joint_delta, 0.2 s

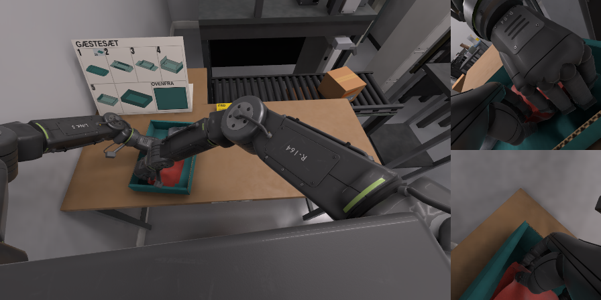R joints 72 -20 -130 58 85 -16 11, 403 239 820, 0 -1 -100, 20 98 -1, 3, tips 14 34 104, 18 48 106, 3 49 105, -11 48 103, -24 49 92. L joints 75 40 -123 67 -33 47 71, 485 221 821, 0 0 -100, 20 98 0, 3, tips 15 -32 103, 20 -47 105, 4 -49 105, -11 -47 102, -25 -50 92. Torso joints 817. Base. Head -7 60. Camera 121 -5 1470, 49 -6 -87, -12 -99 0

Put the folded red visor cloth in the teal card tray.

R496508517507478489506522t499486501i498511498m500508500r500508499l501506499 L503502499503499500502522t497512501i498488500m500490500r500492500l501494499 B500500500
